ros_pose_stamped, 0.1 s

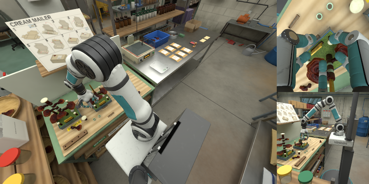R 514 117 195, -4 0 -100, 96 -27 -4, 51, tips 0 -33 146, 31 -11 147, 20 28 147, -20 27 146, -33 -11 147. Base. Camera -10 133 856, 39 -44 -81, -74 -67 0
pose: {position: {x: 0.5144, y: 0.1168, z: 0.1952}, orientation: {x: -0.795, y: -0.606, z: 0.013, w: 0.013}}
gripper: {position: 0.0513}
thumb: {thumb_x: 0.0000, thumb_y: -0.0334, thumb_z: 0.1464}
index: {index_x: 0.0314, index_y: -0.0106, index_z: 0.1466}
middle: {middle_x: 0.0203, middle_y: 0.0278, middle_z: 0.1466}
ring: {ring_x: -0.0195, ring_y: 0.0268, ring_z: 0.1464}
little: {little_x: -0.0332, little_y: -0.0108, little_z: 0.1466}
base: {forward: 0.0000, left: 0.0000, turn_left: 0.000}

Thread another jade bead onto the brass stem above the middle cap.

pose: {position: {x: 0.5016, y: 0.1444, z: 0.1489}, orientation: {x: -0.816, y: -0.578, z: 0.010, w: 0.009}}
gripper: {position: 0.0479}
thumb: {thumb_x: 0.0000, thumb_y: -0.0315, thumb_z: 0.1459}
index: {index_x: 0.0291, index_y: -0.0098, index_z: 0.1457}
middle: {middle_x: 0.0190, middle_y: 0.0265, middle_z: 0.1464}
ring: {ring_x: -0.0183, ring_y: 0.0256, ring_z: 0.1463}
little: {little_x: -0.0309, little_y: -0.0097, little_z: 0.1465}
